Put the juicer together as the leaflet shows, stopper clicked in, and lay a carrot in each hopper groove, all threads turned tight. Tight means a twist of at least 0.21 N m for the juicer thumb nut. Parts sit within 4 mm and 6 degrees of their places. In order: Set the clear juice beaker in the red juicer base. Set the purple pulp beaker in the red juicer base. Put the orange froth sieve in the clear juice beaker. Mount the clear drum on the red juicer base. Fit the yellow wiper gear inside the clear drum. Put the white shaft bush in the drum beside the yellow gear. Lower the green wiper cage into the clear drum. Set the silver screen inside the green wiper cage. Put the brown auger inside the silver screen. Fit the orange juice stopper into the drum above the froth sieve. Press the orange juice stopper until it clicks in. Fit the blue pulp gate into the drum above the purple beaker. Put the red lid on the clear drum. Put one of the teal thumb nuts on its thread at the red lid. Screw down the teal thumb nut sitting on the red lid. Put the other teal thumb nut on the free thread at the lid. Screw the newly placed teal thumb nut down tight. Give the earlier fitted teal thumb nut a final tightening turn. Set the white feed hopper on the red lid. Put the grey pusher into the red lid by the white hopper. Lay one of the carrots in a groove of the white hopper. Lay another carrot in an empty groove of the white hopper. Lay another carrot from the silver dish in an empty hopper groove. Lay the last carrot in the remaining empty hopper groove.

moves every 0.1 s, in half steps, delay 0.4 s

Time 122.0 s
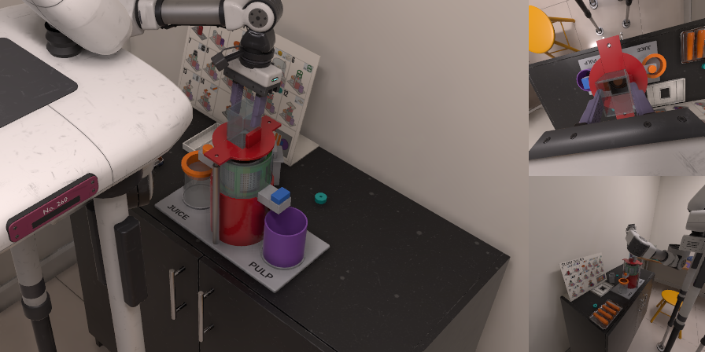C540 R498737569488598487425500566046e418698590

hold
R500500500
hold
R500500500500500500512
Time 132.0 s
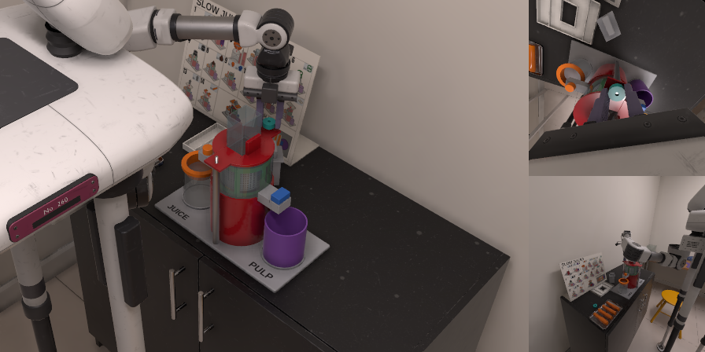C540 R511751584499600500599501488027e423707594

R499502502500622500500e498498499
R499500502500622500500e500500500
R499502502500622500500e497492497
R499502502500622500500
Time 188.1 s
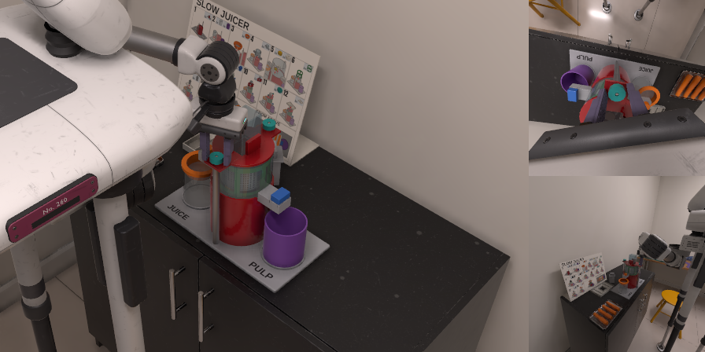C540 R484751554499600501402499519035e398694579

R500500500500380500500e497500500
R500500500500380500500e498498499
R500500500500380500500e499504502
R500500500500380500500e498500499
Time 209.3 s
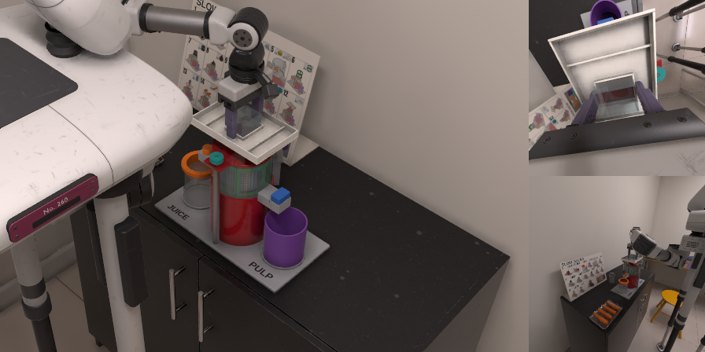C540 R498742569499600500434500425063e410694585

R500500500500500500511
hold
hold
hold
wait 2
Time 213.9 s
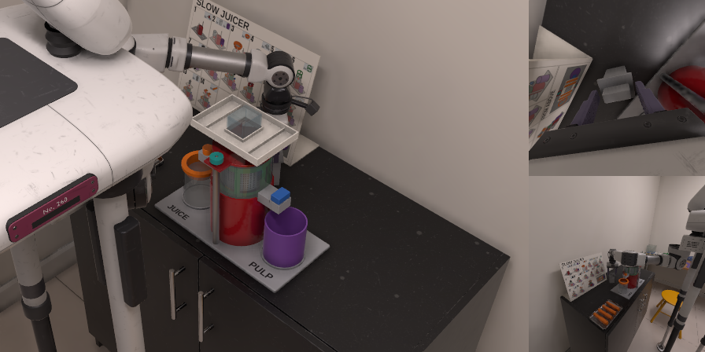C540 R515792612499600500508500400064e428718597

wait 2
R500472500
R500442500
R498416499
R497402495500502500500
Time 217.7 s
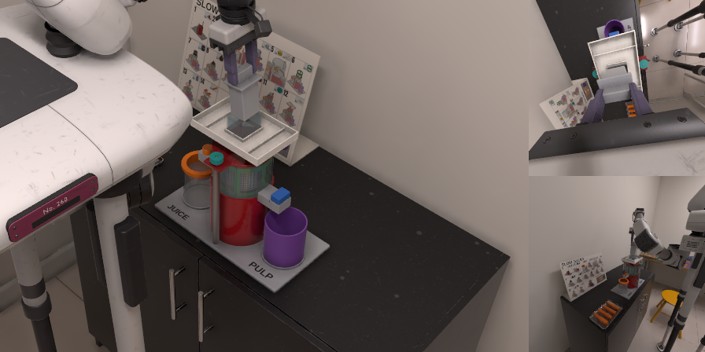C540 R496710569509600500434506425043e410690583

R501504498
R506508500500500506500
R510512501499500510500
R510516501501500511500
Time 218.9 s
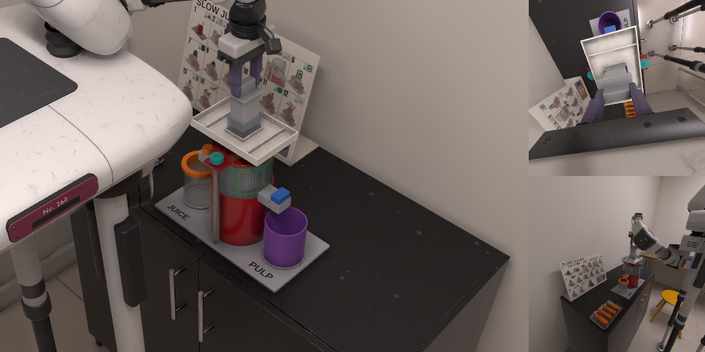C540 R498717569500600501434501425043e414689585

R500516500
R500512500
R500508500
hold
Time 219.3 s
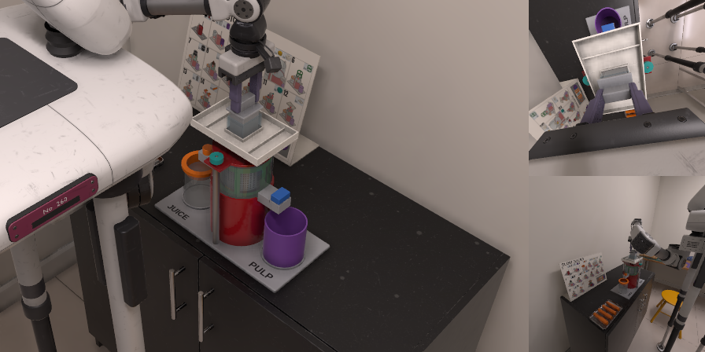C540 R498728569499600501434500425043e413693586

hold
R500500500500500500513
hold
hold
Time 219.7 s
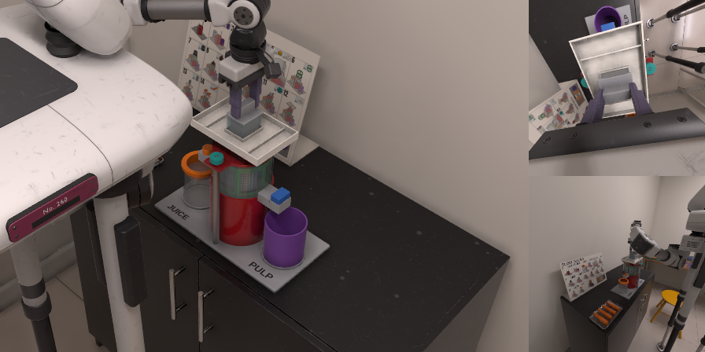C540 R498730569499600501434500425043e413694587

hold
hold
hold
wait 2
R500472500
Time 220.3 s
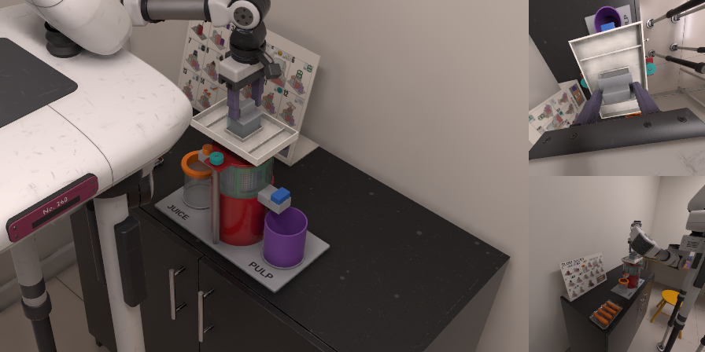C540 R498731569499600501434500425056e413694587

R495446503500496500476
R470446516500482500500
R441468531500466500500
R421502543500452500500
R411532548500448500500
R411550548500446500500
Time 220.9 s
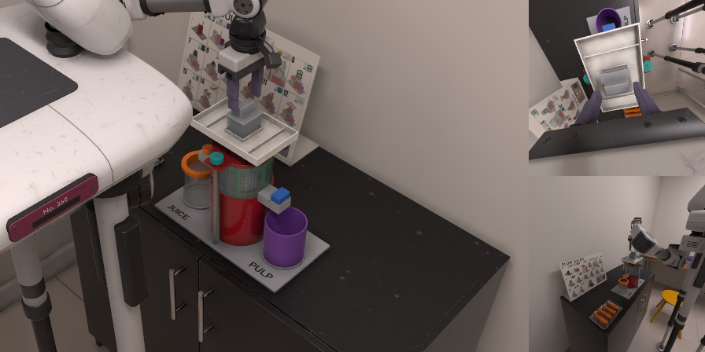C540 R497723569499600501436500423056e413692586

R413554546500448500500e408516435
R417562545500450500500e416502426
R422570541500454500500e428510433
R431578538500458500500e442530451
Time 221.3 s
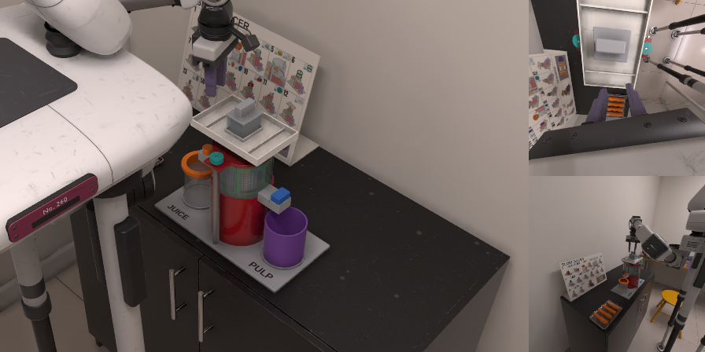C540 R483724577499600500461500408032e397694578

R436586535500462500500
R441590531500464500500
R443590530502466501500
R443590530502466501500
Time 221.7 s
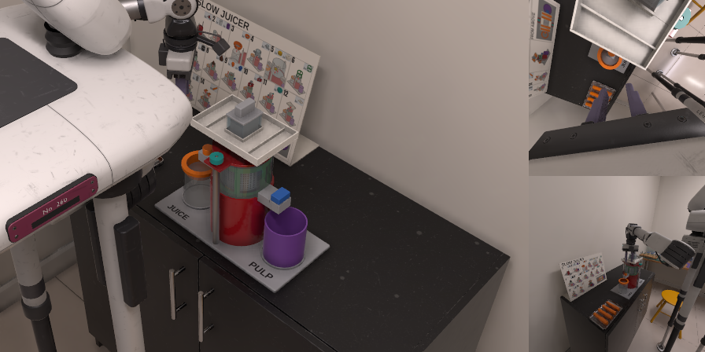C540 R463739587500600500501500400032e379697565

R441592531500466500500
R441592531500464500500
R444590531500464500500
R444590531502466501500
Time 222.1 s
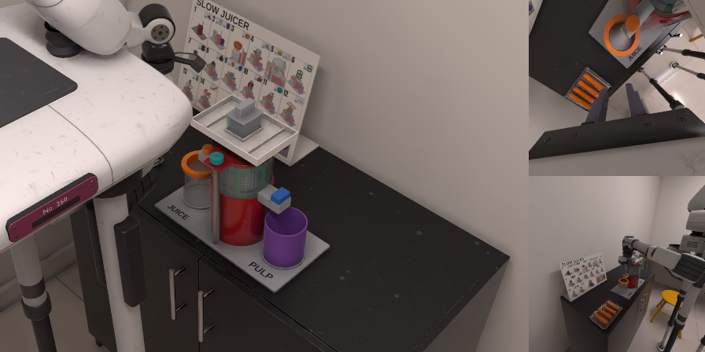C540 R450758594499600500527500404032e370706557

R443592530502466501500
R443590530502466501500
R446586530500468500500
R455570525500474500500
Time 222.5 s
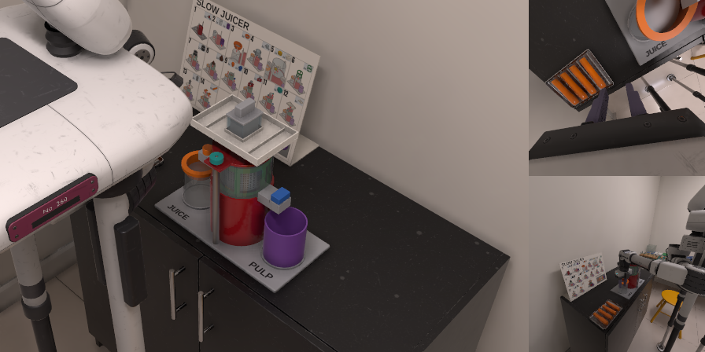C540 R438778600500600499551499414032e364716550

R467552517500480500500
R482526508
R495508503502496501500
hold
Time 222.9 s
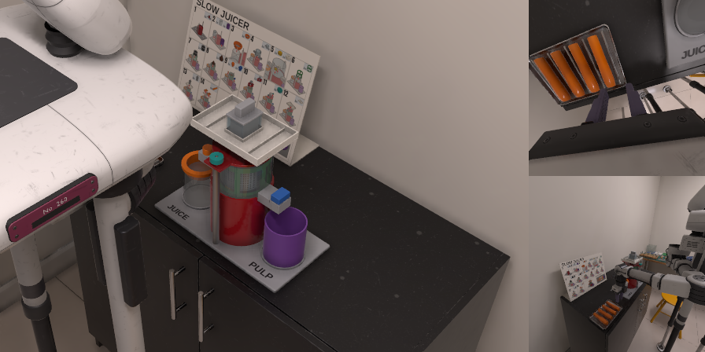C540 R428795606499600499568500426032e362725546

hold
R500520500
R500538500
R501546498e500534497
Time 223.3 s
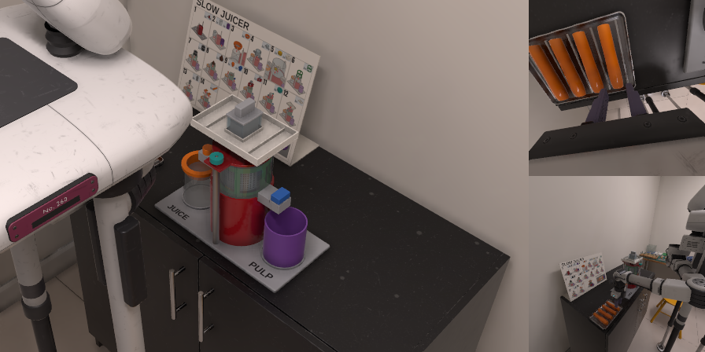C540 R423802608499600499574500433032e361728545

R500538500e498528496
R498524499
R500508500
hold
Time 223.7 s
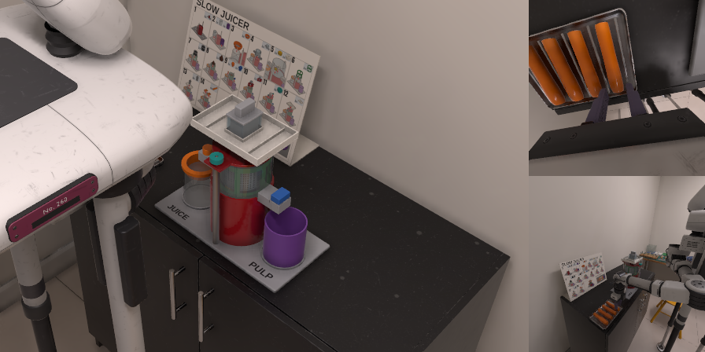C540 R423807608499600499574500433032e361730545

R500500500501500498487
hold
hold
hold
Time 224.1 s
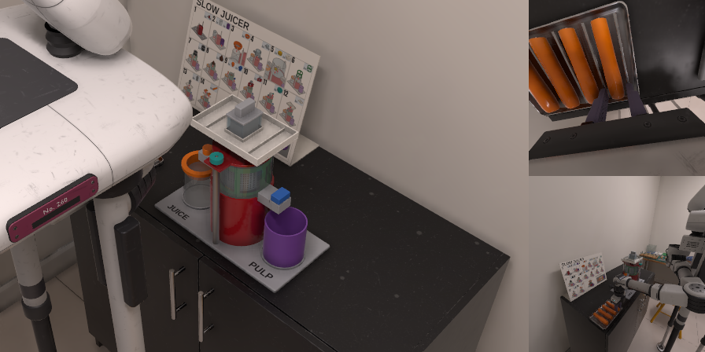C540 R423811608499600499574500433032e362734545

hold
hold
hold
hold
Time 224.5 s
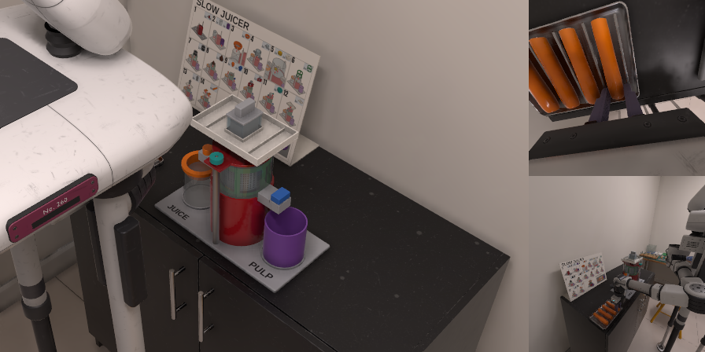C540 R423811608499600500574500433024e361734545

R500472500
R504440498
R515418489
R530410478
R544408470
R553408463
R557408462
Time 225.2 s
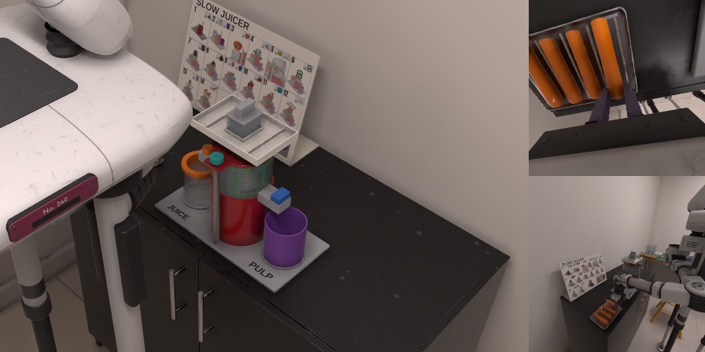C540 R423805608499600500574501433024e361731545

R557408462
R557410462e517460523
R557410462
R558410460
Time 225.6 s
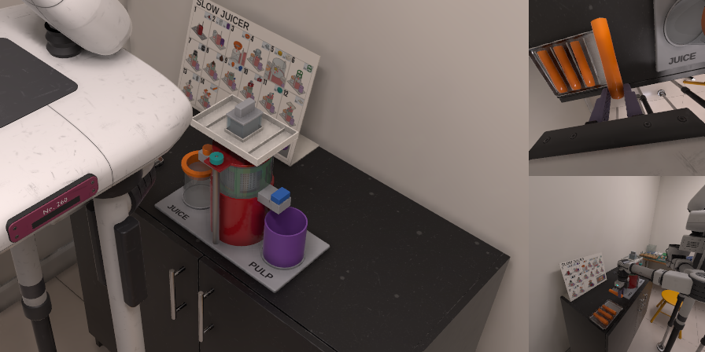C540 R432786602499600500574501433024e362720546

R558410460
R556410459
R557410462
R558412460
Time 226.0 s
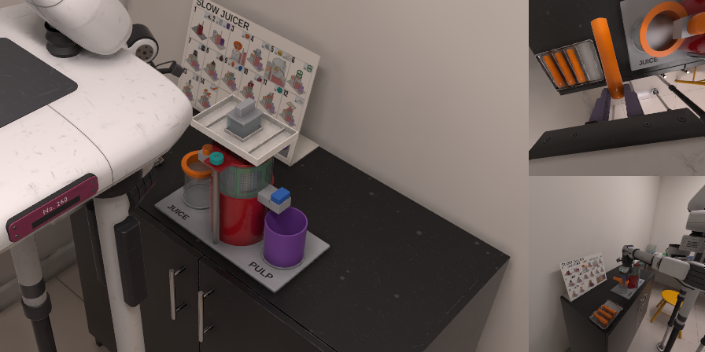C540 R444767594499600500574501433024e365711550

R562416458
R569422454500498500500e551456539
R574430450e561474555
R577444447e569490567
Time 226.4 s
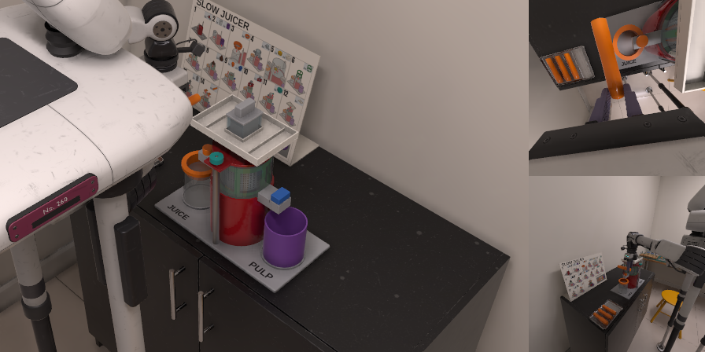C540 R456747586499600501574501433024e372698555

R574460448e573498568
R554500462e557516559
R532536478e530524539
R512556492
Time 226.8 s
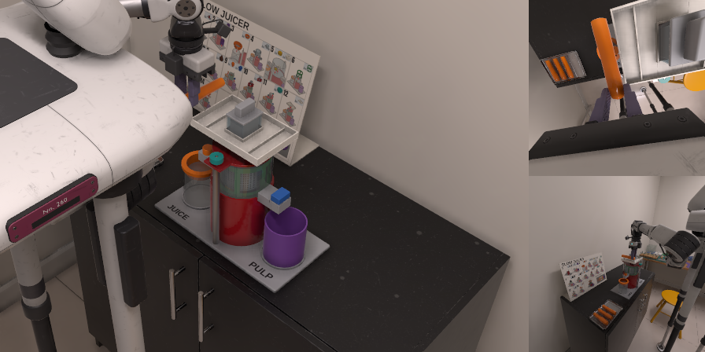C540 R470730576499600501575501434024e383689563

R504552498
R500532500
R500512500
hold
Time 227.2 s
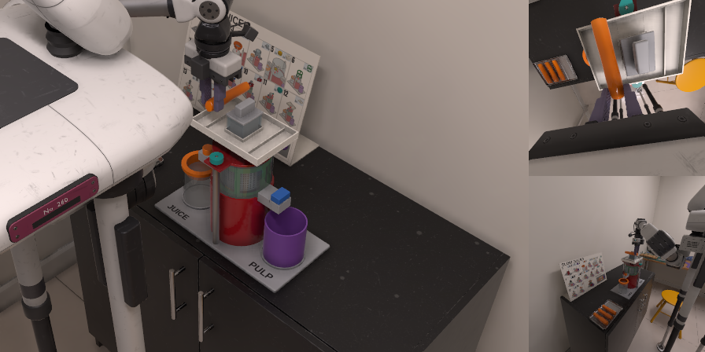C540 R482729568499600501575501434024e395690575

hold
R500506500
R499512502500498500500
R499514502
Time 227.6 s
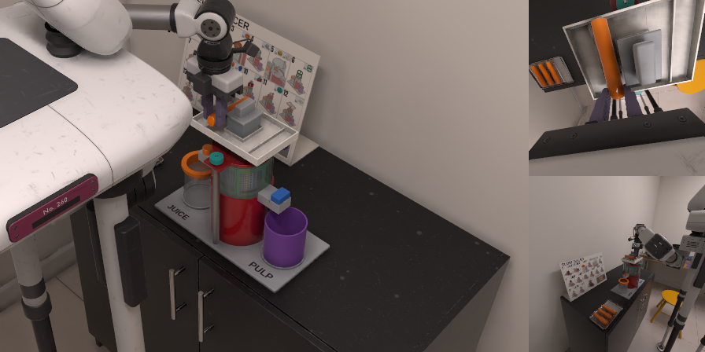C540 R482736567499600501575501434024e394693576

R500514500
R501514498
R501512498
R500508500
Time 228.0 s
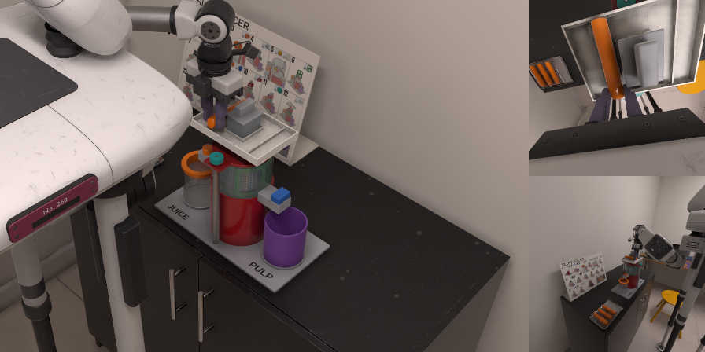C540 R482738568499600501576501435024e394694576

hold
hold
hold
R500500500500500500510
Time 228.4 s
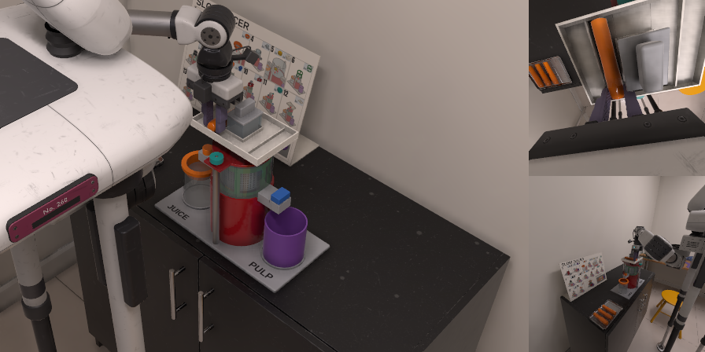C540 R482741567499600500576501435024e394695576

R500500500500500500503
hold
hold
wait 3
R500472500
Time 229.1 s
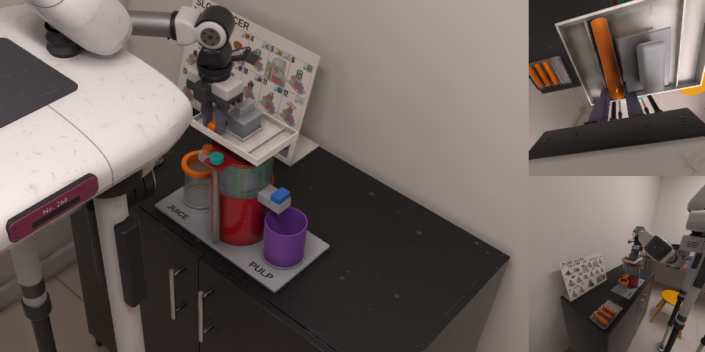C540 R482741567499600501576501435027e394695576

R499442502500500500505
R493426505
R482430511
R457468532
R432514552
R418546559e423544452
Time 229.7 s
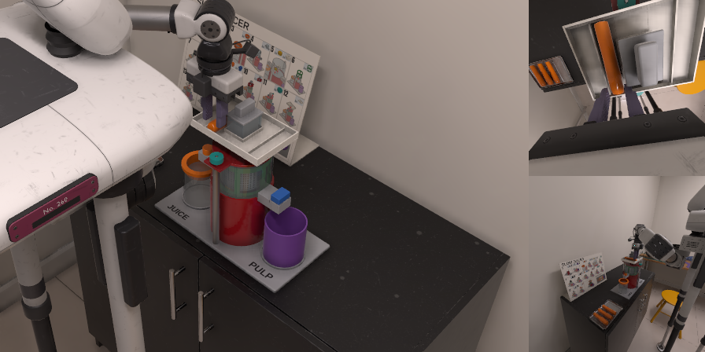C540 R482735568500600501576501435027e394693576

R421558556e424518432
R427566551e435514434
R433574548500502500500e447538452
R437582546e456556465
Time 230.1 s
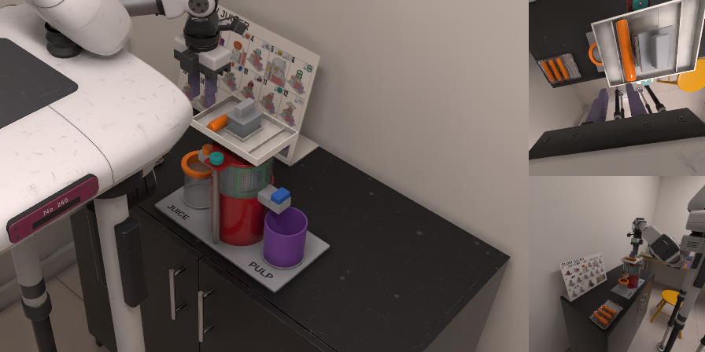C540 R474728574500600500576501435032e387695571

R440584546
R441582544
R439582543
R439584543
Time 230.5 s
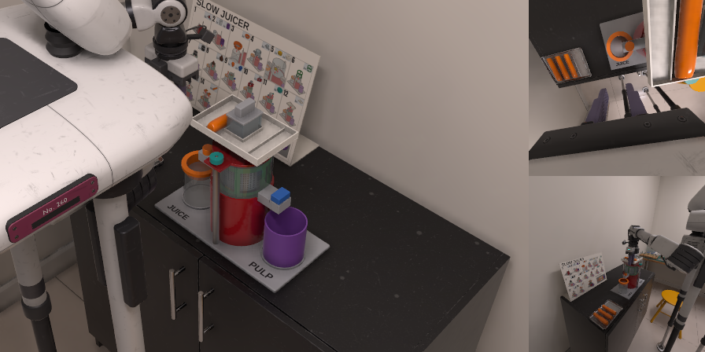C540 R460740583500600500576500435032e373701559

R439584543
R441584544
R441584544
R441584544
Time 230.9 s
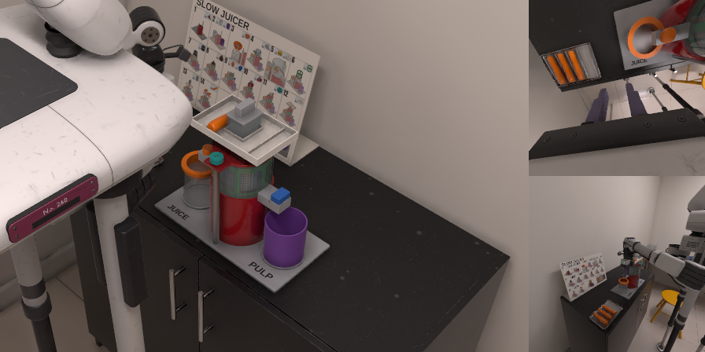C540 R447758593500600499575500434032e366714553

R439582543502502501500
R441582541
R444578541
R453564533
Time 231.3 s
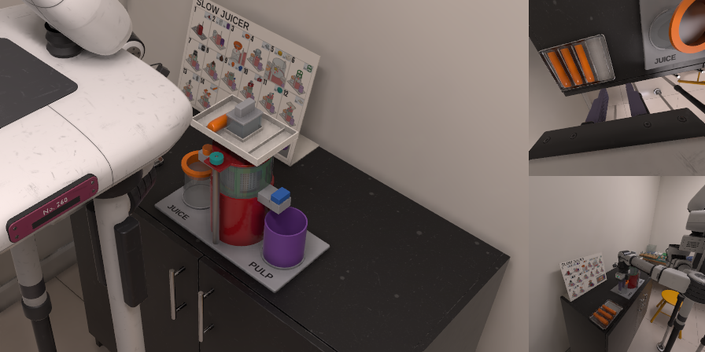C540 R432778603500600499575500434032e362725547

R466546524
R483524514
R493508505
R500500500500500500500
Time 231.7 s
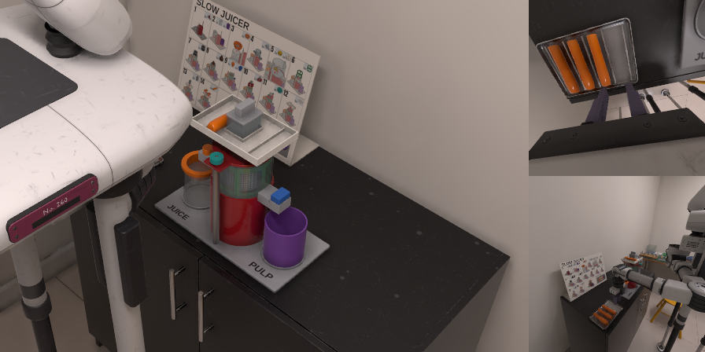C540 R420796612499600499574500433032e361733544

hold
R500502500
R500518500
R498536499
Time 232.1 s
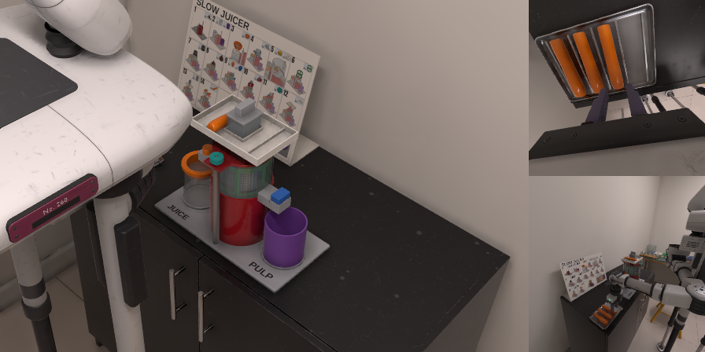C540 R415802615499600500574500433032e361735544

R501544498e503530497
R500540500
R500524500
hold
hold
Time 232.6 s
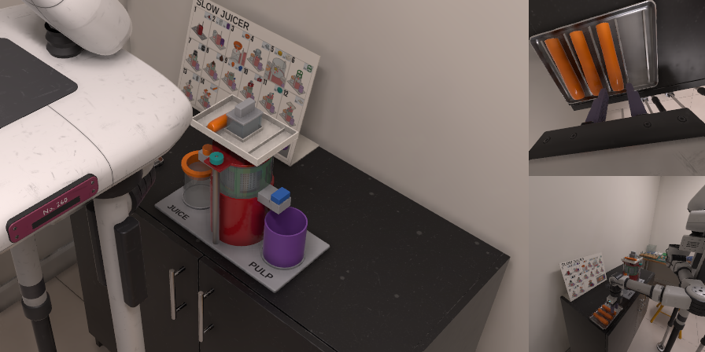C540 R415806615499600499574500433032e361737544

R500500500500500500487
hold
hold
hold
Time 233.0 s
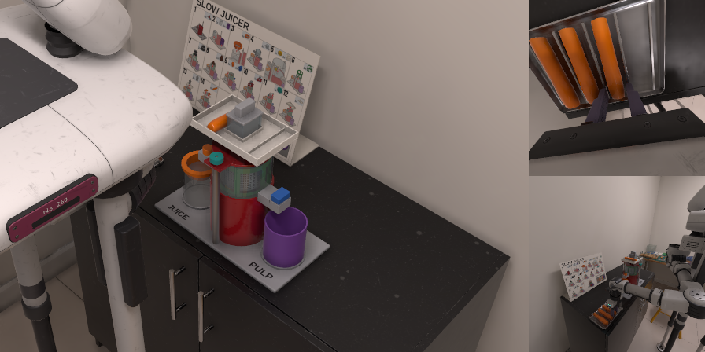C540 R415811615499600499574500433032e362741543

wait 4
R501470498
R504440495
R517420486
R534414476
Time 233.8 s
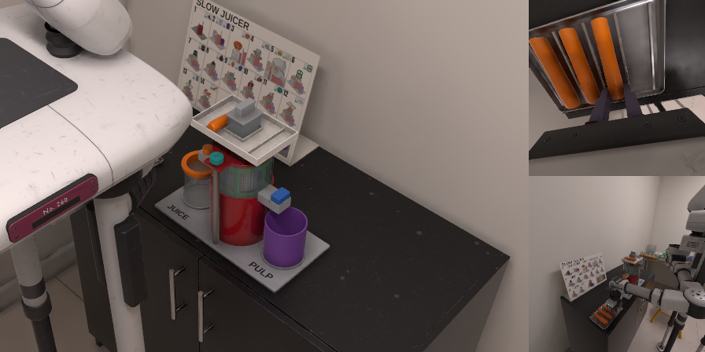C540 R415811615499600499574500433024e362741543

R548412465
R558414457
R560416454e505464515
R562416453
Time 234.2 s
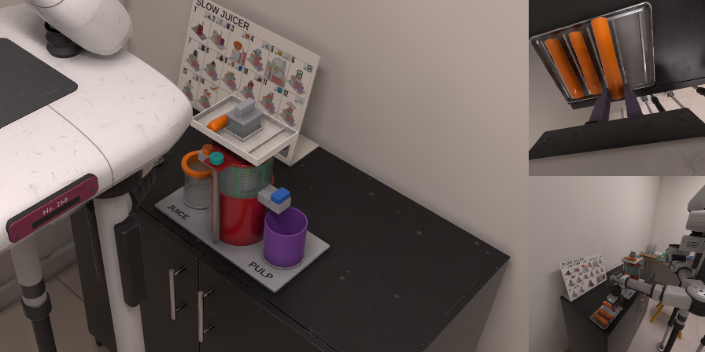C540 R417801614499600500574500433024e361735543

R562416453
R563416454
R563416454
R563416454
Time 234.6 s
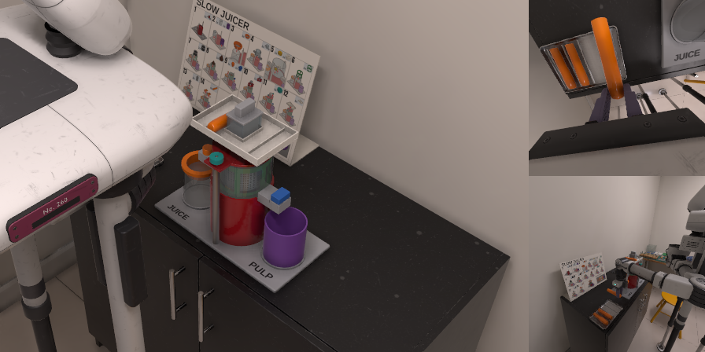C540 R426785607499600500574501433024e361726545

R563416454
R562416453
R562416453498498499500
R563418454
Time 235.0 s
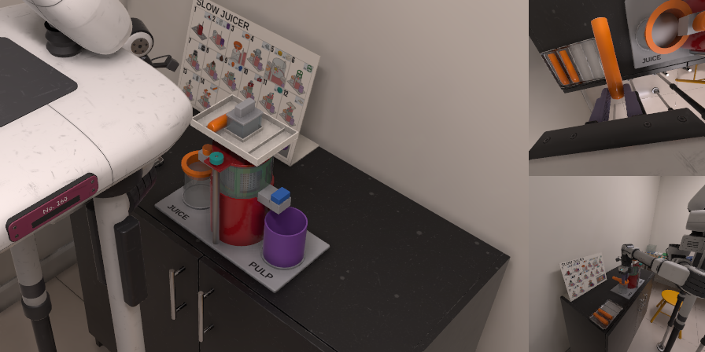C540 R441764596499600500574501433024e364717550

R566420454
R569424451
R572430446e558442534
R575434443e569462549
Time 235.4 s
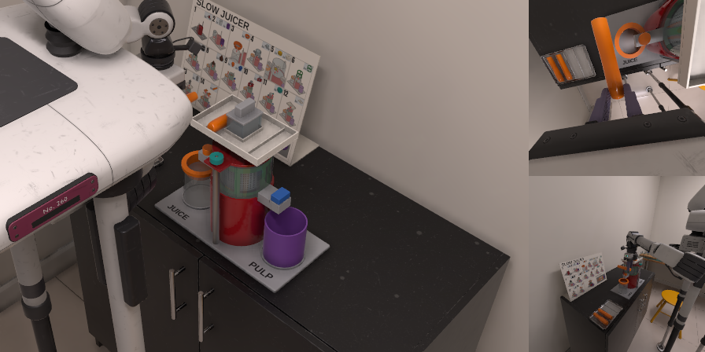C540 R454747586499600500575501433024e371704557

R578438443e580478563
R581444443e590480564
R583458440e600482562
R583478437e600472543
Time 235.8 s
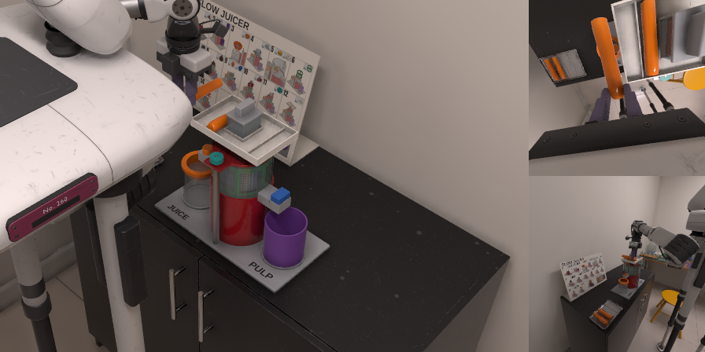C540 R469730575499600500575500434024e382691563

R574512445e585482533
R556542456e568510537
R532562475e541530535
R512568492e513532522
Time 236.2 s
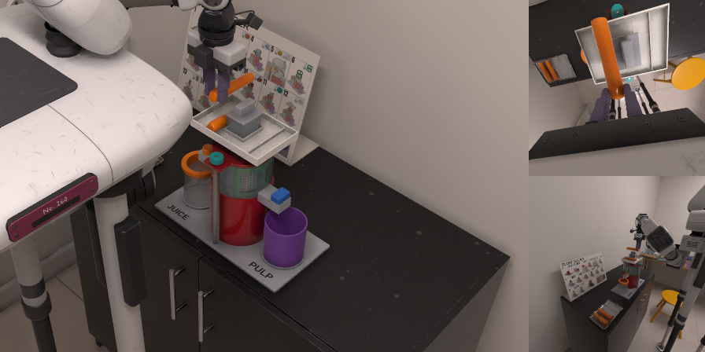C540 R486719563500600500575500434024e400686576

R500564500
R499554502
R500532500
hold
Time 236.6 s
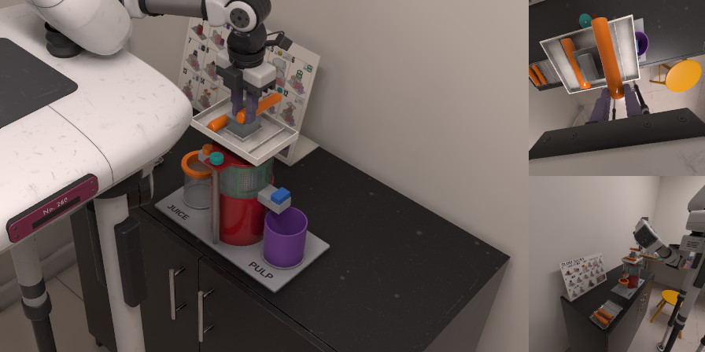C540 R498725554499600500575500434024e415686583

hold
hold
R499508502500498500500
R499518502
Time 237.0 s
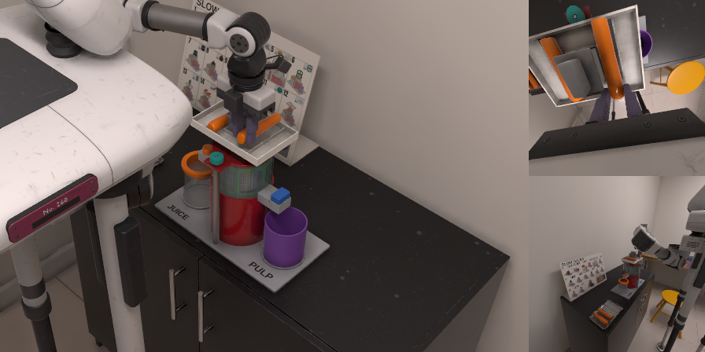C540 R498736554500600500575500434024e415690585

R500522500500498500500
R500518500
R500512500
hold
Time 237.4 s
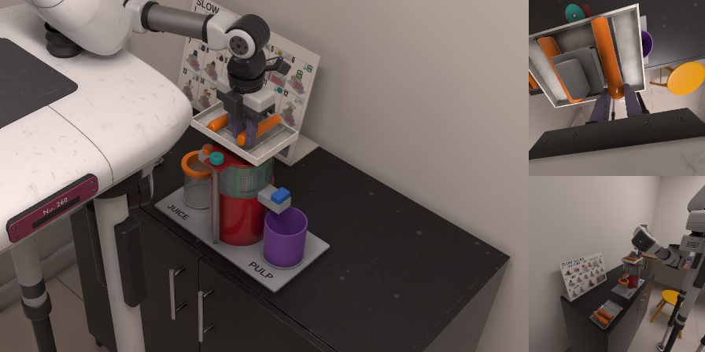C540 R498737554500600500575500434024e414690585

hold
hold
R500500500500500500510
R500500500500500500503
